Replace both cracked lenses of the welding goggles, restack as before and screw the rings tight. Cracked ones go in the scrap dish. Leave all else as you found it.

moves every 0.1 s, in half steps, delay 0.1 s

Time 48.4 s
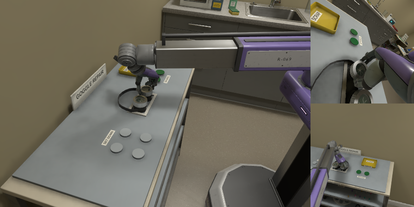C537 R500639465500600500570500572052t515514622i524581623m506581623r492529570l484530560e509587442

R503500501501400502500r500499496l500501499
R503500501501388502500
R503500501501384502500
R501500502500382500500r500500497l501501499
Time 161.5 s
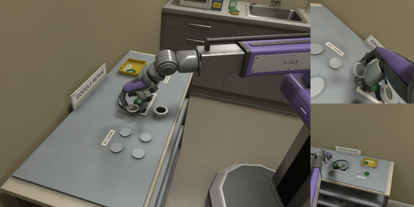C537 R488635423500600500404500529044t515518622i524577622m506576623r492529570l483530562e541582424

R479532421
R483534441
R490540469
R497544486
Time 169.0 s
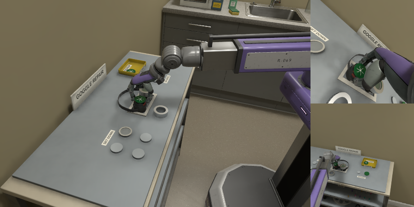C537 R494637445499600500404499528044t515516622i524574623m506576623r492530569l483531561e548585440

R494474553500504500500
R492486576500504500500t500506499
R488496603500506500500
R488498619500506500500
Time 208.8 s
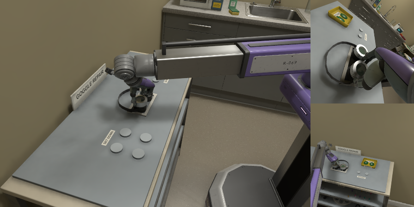C537 R495639445500600500560500580052t515514622i525580623m507581623r492529564l483531556e508587422

Rt500499500i500501500m500500499r499500500l499500500
R503498501500502500500m500501500r499500500l499500500
R503496501499496498500t500499500r500500499l500500501
R503492501500484500500t500499500i500501500r501500500l501500500
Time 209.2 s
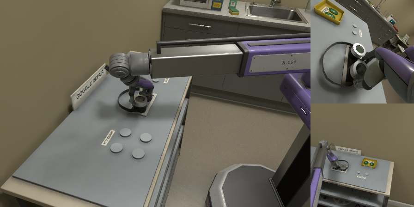C537 R495639445500600500569500572056t515512622i525582623m507583622r492529564l482531556e503587424

R501490502500466500500t500497500i500502500m500502500
R503490501500432500500t500494500i499506500m500506500r500500503l500500502
R501494502500404500500t500496500i499505500m500507500l500499506
R503498501501386502500t500499500i499503500m499503500r499501509l500500510
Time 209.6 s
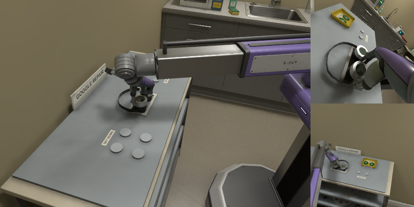C537 R494638445500600500545500589064t514508622i524586623m507587623r492529566l482531557e508586422

R503498501501380502500m499499500l500501510
R503498501501380502500i500499500
R504496503499380503500r500501503l500501506
R504498503499380503500r500501503
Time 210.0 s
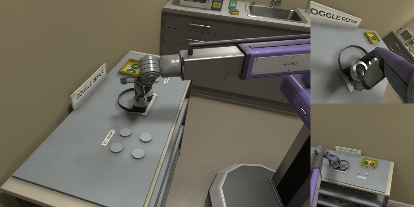C537 R494638445501600500471500596065t514508622i524587623m506587623r492530574l482532567e528586421

R504498503499380503500l500501502
R503498501499380503500r499501502l500501502
R504498503499380503500
R502498504499380503500
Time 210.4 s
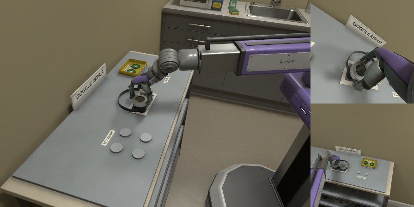C537 R495638445501600500412501547064t514508622i524587623m506587623r491531578l482532570e544585433

R502498504498380501500
R500496504496380502500
R499496503496380502500
R499496503496380502500
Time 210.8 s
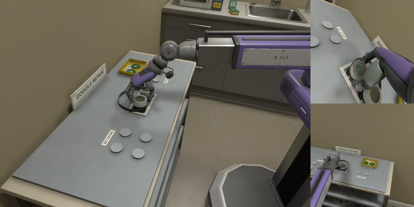C537 R495638445501600501404501473064t514508622i524587623m506587623r491532578l481532571e546585450

R500498500496378500500
R501498502497378499500
R501498502497378499500
R501496502497378499500
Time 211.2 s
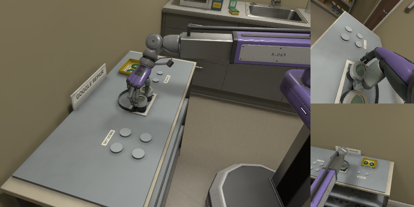C537 R495638445500600501451501413064t514508622i524587623m506587623r491532578l481532571e532585464

R501496502496380497500
R501496502499380498500
R500498500499384498500t501501499i500499500m500498500
R500500500499406498500t501505499i500496500r500500499l501500500
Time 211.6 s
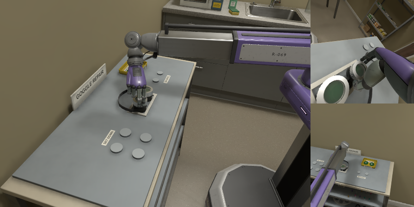C537 R495638445499600501526501403064t514508622i524587623m506587623r491532578l481532571e512586467

R500504500498434496500t500501500i500497500m500499500
R503504501501464497500t500503500i500495500m500496500
Rt500502500i500494500m500495500
R503500501t500503500
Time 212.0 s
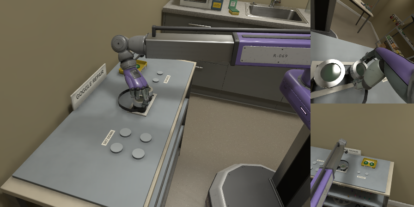C537 R495639445500600500561500421057t515511622i524583623m506584623r491532578l482532570e500587462

Rt500498500i500499500m500495500
Rt501510499i499494500r500499498l501500499
R501498502t501522496i499488499m500490498r500499496l501499497
Rt502532493i499483499m500486497l502499496
Rt502530493r500499496l502499496
Rt502531492i498482498m500483496r500499496l502500496
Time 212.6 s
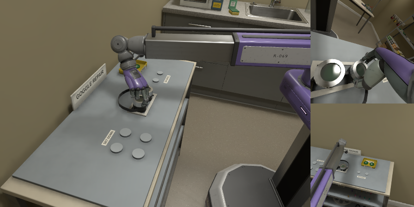C537 R495639445500600500561500421053t515513622i524581623m506581623r491531575l482531568e499587461

R503498501500510500500r500499496l502500496
R503498501500530500500i498482498r500499496l501500496
R503498501500556500500r500499496l501499496
R503500501500582500500
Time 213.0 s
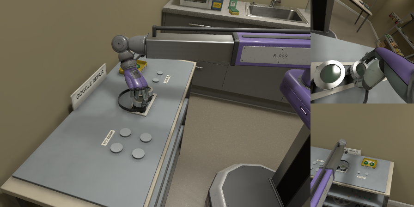C537 R495639445500600501555500417052t515513622i524580623m506581623r491530572l483531562e501587462

R503500501498602501500r500499496l500500497
R503500501498614501500
R503500501498620501500r500500496
R503500501501620502500t504530492m500484496r500500496l500501499
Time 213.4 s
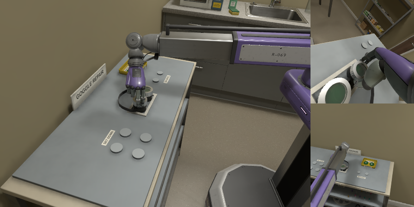C537 R495639445501600500499500400052t514514622i525580623m506581623r492528568l483530558e515587468

R503500501501620502500
R503500501501620502500
R503500501501622502500r500500497l501500500
R503500501501622502500
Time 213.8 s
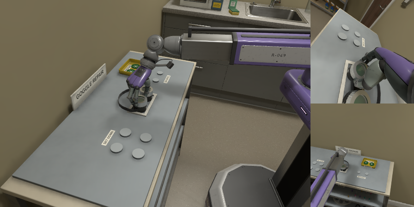C537 R495639445501600500429501430052t515514622i525580623m506581623r492528565l483531557e536586463

R503500501501620502500
R503500501501620502500
R502500499503620501500
R502500499503620501500
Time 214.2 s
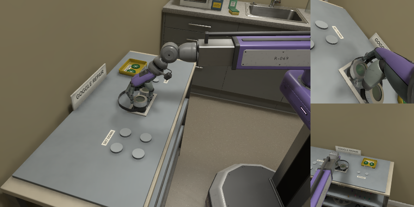C537 R495639445501600499400501500052t515514622i525580623m506581623r492528564l483531556e547586447

R502500499503622501500
R503500501503622501500
R503500501504624498500
R500500500504622498500
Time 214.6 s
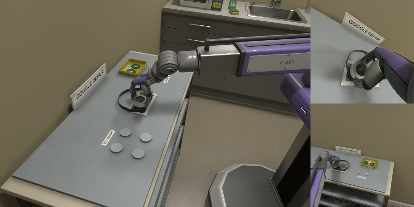C537 R495639445499600498429501570052t515514622i525580623m506581623r492528564l483531556e542586431

R500500500504622498500
R500500500502620499500
R501500502501618497500
R501500502501616497500t505530492i497482498
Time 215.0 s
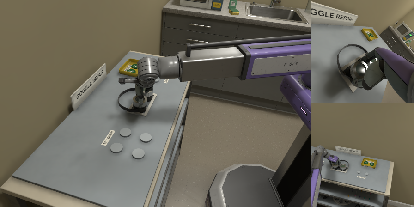C537 R495639445498600500499500600052t515514622i525580623m506581623r492528564l483531556e524587421

R501498502501600497500
R500498500501580497500
R501498502499552498500t502516497i499491499m500492498r500500499
R501498502499526498500t499500500i501500500m501500500r500500501l500499500
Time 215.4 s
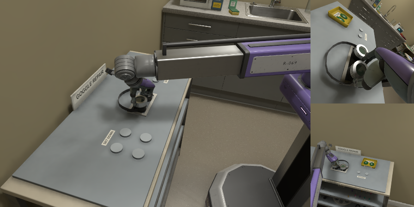C537 R495639445499600501561500580052t516514622i524580623m506581623r492528564l483531556e506587423

R503498501t499499500i501500500m500501500r499500500l499500500
R503496501i500501500r500500499l500501500
R503494501499490498500t499500500m500501500r500500499l500501500
R503492501499476498500t499499500i500501500m500501500l501500500
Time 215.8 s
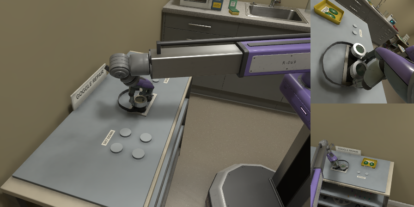C537 R495639445499600500569500572056t516511623i525582623m506583623r492528565l482531556e503587424

R503492501500448500500t499495499i500505500m500505500r500500501l501500501
R503494501500418500500r500501505l500500507
R503496501500392500500t500497500i499504500m500503500r500501505l500499508
R503496501500382500500t501500500i499501500l500500506
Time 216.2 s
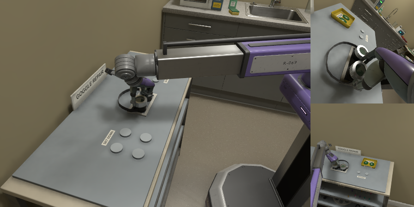C537 R494638445500600500545500589064t515507622i525586623m506586623r492528566l483531557e510586421

R503496501501378502500t500501500r499502507l500501507
R503498501499380503500r499502507l500501506
R504498503499380503500l500501505
R504498503499378503500r500501503
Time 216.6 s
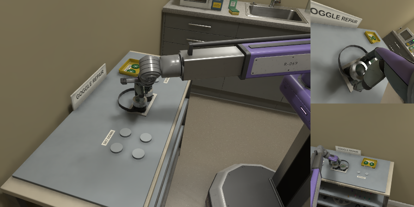C537 R494638445501600500471501596065t515507622i524587623m506587623r491531575l482531566e531586422

R504498503499380503500l500501502
R503498501499380503500l500501502
R501498502499380503500
R502498504499380503500l500500502
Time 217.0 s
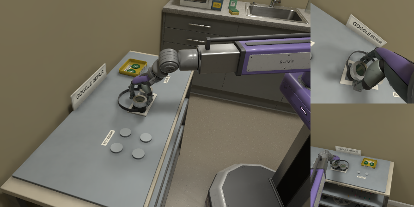C537 R495638445501600500412501548065t515508622i524587623m506587623r491532578l482532569e545585435

R502498504497380504500
R502498504496380502500
R499496503496380502500
R499496503498380501500
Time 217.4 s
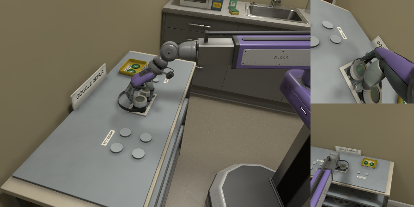C537 R495639445501600501404501472065t515508622i524587623m506587623r491532578l482532570e545586453

R498498501497378499500
R500498500497378499500
R501498502497378499500
R501496502497380499500
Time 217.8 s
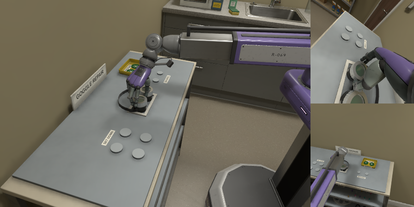C537 R495638445500600501451501413065t515508622i524587623m506587623r491532578l482532570e530586465

R501496502498378496500
R500498500498378496500
R500500500498394496500t500501500
R501502502499420498500t501508500i500496501m500496500r500499498l501500499
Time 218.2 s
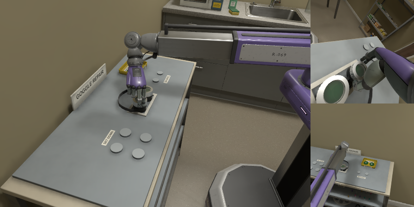C537 R495638445499600501526501404065t515508622i524587623m506587623r491532578l482532570e509586466

R503504501499452498500t500501500i500498500m500499500r500500499l500501500
R503504501499476498500t500502500i500496500m500496500
Rt500497500i500495500m500495500l500500501
Rt500498500i500493500
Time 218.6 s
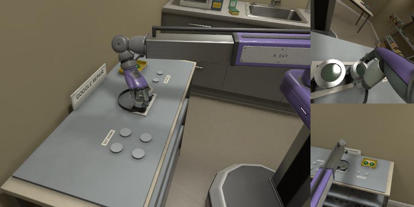C537 R495639445500600500561500421059t515510622i524585623m506585623r491532578l482533570e500587462

Ri500499500m500495500
Rt500510499m500496499r500499499l501500499
Rt501522497i499494500m500491498r500499496l501499497
Rt502531493i499488499m500485496l502499496
